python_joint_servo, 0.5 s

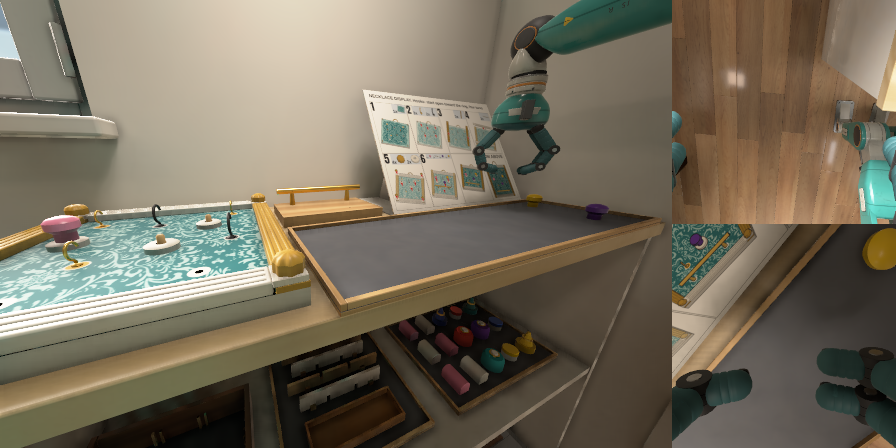R joints 85 103 -56 80 -77 90 -43, 484 -558 883, 0 0 -100, -71 -71 0, 37, tips 0 -27 130, 12 27 131, -12 26 131. L joints 97 124 -53 131 -65 94 -52, 330 396 955, -2 7 -100, 2 -100 -8, 126, tips 0 75 145, 12 -74 147, -12 -74 147. Torso joints 356. Base. Head -23 17. Camera 177 -36 922, 88 -37 -29, -39 -92 0
right.servo_j([1.477, 1.793, -0.983, 1.395, -1.348, 1.566, -0.752])
right.gripper.move(0.037)
right.move_thumb(0.000, -0.027, 0.130)
right.move_index(0.012, 0.027, 0.131)
right.move_middle(-0.012, 0.026, 0.131)
left.servo_j([1.700, 2.161, -0.923, 2.284, -1.130, 1.632, -0.909])
left.gripper.move(0.126)
left.move_thumb(0.000, 0.075, 0.145)
left.move_index(0.012, -0.074, 0.147)
left.move_middle(-0.012, -0.074, 0.147)
torso.move(0.356)
base.move(0.000, 0.000, 0.000)
head.move(-0.399, 0.299)

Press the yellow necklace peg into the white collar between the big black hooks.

right.servo_j([1.429, 1.712, -0.994, 0.985, -1.377, 1.565, -1.106])
head.move(-0.396, 0.300)
